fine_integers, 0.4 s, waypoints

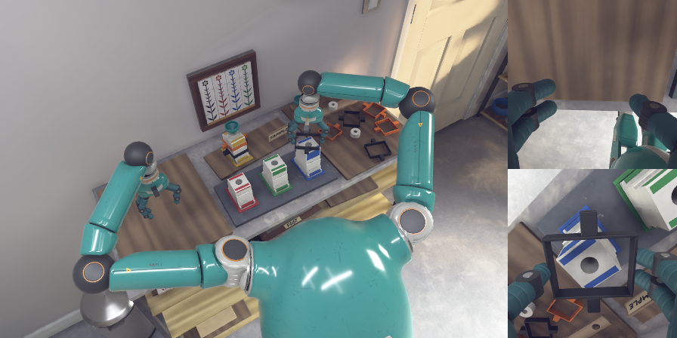R 494 -82 182, 0 0 -100, 33 94 0, 76, tips 0 -48 145, 12 46 146, -12 46 146. L 338 416 181, 0 0 -100, 28 -96 0, 70, tips 0 45 145, 12 -43 147, -12 -43 147. Base. Camera -364 192 1117, 64 -6 -77, -19 -98 -8
49432,-8194,18196,5215,30947,51,7649,0,-4785,14539,1152,4577,14646,-1151,4572,14646,33843,41601,18085,-31062,-4509,-29,7039,0,4467,14501,1152,-4287,14678,-1151,-4276,14655,0,0,0

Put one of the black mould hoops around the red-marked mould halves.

46654,3914,18325,12227,28941,81,6209,0,-2194,14154,1152,2402,14457,-1151,2398,14457,33829,41602,18109,-31071,-4511,-40,7150,0,4560,14504,1152,-4293,14679,-1151,-4312,14656,-2,4,0
